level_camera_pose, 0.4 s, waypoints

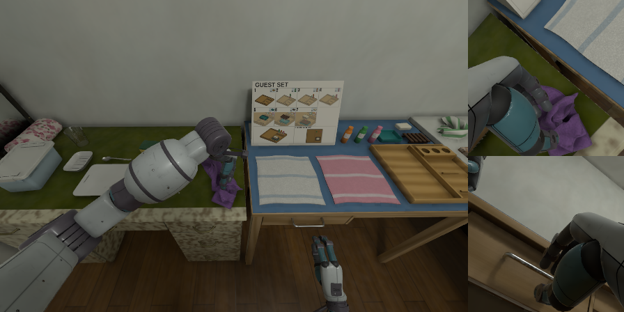R 311 737 249, -1 24 97, 0 -97 24, 26, tips 21 35 153, 30 81 154, 5 81 154. L -32 587 432, -10 94 -34, -25 -35 -90, 33, tips 22 -31 153, 30 -85 154, 6 -85 155. Base. Head 0 46. Camera 1393, 0 72 70, 100 0 0
R578684312499524597500403524026t500500500i500500500m500500500 L492647358490594466475465410033t500500500i500500500m500500500 B500500500 E500500

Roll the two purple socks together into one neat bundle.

R578684312499524597500403524025t500501500i500501500m500501501 L490642351502600509469509405033i500499500
